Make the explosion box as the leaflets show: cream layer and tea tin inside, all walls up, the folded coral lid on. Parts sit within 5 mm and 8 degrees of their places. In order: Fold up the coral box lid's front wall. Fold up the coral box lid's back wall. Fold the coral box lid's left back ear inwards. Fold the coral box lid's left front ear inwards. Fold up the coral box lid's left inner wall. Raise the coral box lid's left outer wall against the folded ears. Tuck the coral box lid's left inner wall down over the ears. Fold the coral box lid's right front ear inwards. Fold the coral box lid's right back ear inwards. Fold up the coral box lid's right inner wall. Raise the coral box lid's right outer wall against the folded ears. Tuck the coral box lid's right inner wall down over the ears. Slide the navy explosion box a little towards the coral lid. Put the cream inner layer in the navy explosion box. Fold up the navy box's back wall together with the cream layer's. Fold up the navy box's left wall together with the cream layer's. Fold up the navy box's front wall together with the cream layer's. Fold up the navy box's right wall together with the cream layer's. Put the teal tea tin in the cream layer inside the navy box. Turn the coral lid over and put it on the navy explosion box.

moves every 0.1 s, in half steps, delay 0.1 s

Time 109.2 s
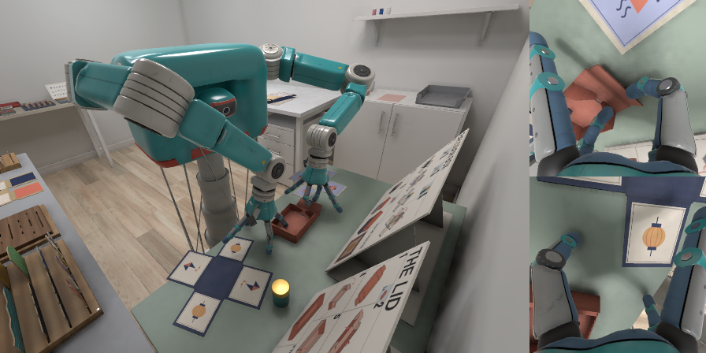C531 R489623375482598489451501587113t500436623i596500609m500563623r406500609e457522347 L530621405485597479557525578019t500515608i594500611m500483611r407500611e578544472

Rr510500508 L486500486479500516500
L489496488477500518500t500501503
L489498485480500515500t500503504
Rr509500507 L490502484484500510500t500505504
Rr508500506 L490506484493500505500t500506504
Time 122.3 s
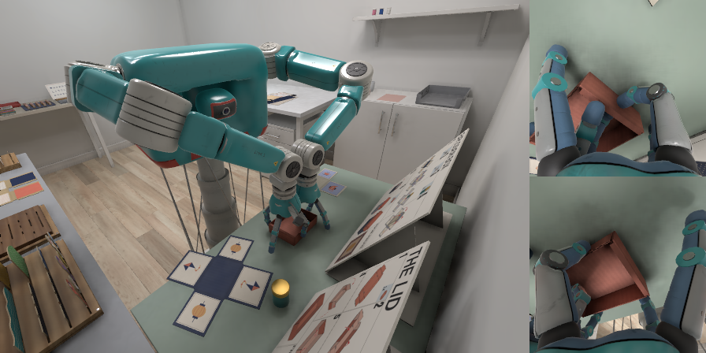C531 R509620379503600506412500547087t500449624i590500614m500550624r406500610e455527346 L524626396500600500566500575002t500508609i578500621m500492609r423500621e567538444

R494500498486498507500t500507500i494500504m500490499r505500504
R494502495485500508500t500504500i494500504m500495500
R492506491486500507500t500502500i495500503m500499500r505500504
R492508491489498507500t500501500m500501500r505500504
R492506494t500501500i499500500m500502500r505500505
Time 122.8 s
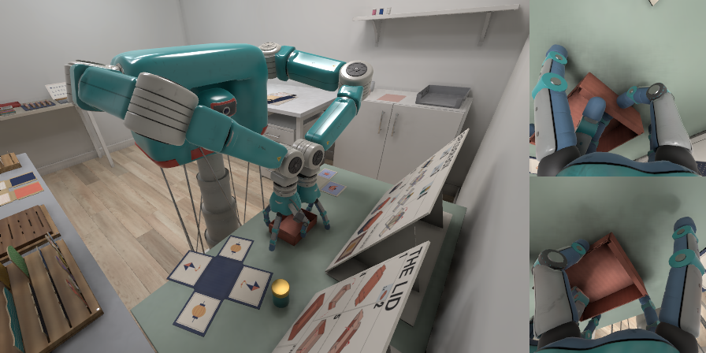C531 R509620378499600498411500547090t500447623i583500619m500551624r400500605e458526349 L524626396500600500566500575002t500508609i578500621m500492609r423500621e567538444

Rt500499500i502500498m500502500r505500505
Rt500503500i505500497m500498500r505500505
Ri507500496r506500506
Rt500505500m500495500r507500507 Lt500494497m500516485
Rt500504500m500496500 Lm500514486
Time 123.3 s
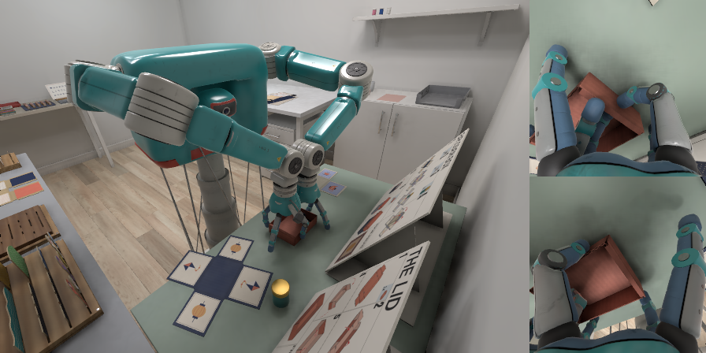C531 R508620377498600497411500546090t500448623i589500615m500552624r399500603e458526348 L524626396500600500566500575002t500508609i578500621m500492609r423500621e567538444

Rt500503500i501500499m500497500r508500507 Lt500497499i499500501m500507495r501500500
Rt500502500i502500498m500498500 Lt500501500i501500500m500499500r501500500
Rr508500508 Li499500500r500500501
Ri503500498m500499500r507500507 Li500500499r500500501
R496508499r506500506 Li499500500m500501500
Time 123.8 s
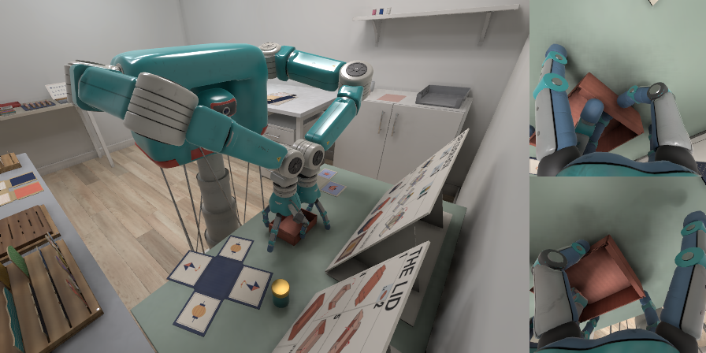C531 R508620377498600498411500546090t500448623i591500613m500552624r400500605e458526348 L524626396500600500566500576004t500509609i579500620m500491610r422500621e567538444

R494512498t500501500i502500499 Lr499500499
R493514496i502500498
R491516495m500499500r506500506 Lt500499500m500502499
R493514496i502500498 Li498500501r501500500
R493514496 Lm500502498
